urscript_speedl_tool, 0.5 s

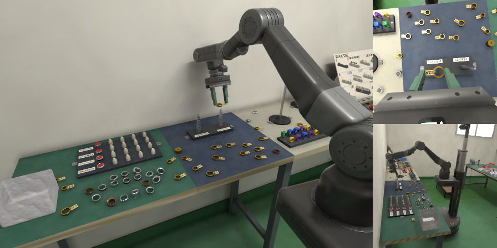R 150 411 997, 13 93 -33, -92 -1 -38, 49. Base. Camera 1358, -2 47 88, 100 3 0

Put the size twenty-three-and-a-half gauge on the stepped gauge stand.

speedl(in_tool([-0.010, -0.020, 0.012, 0.00, 0.00, 0.00]), a=5)
rq_move(165)
set_base([0.000, 0.000, 0.000])
